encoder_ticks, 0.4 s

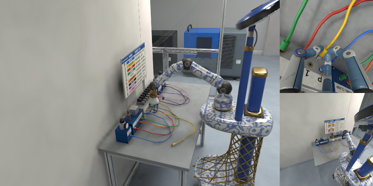R joints 8 55 26 79 -28 51 -75, 616 80 875, 2 0 -100, -18 98 -1, 7, tips 0 -15 146, 7 8 144, -4 8 142. Torso joints 570. Base. Camera 41 1687 1928, 36 -82 -45, -93 -36 -7
2133,2669,2343,2948,1734,2630,1198,7,0,-15,146,7,8,144,-4,8,142,570,0,0,2048

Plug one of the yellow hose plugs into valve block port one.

2130,2670,2340,2946,1733,2625,1203,12,0,8,133,-15,-8,126,14,-7,127,570,0,0,2048
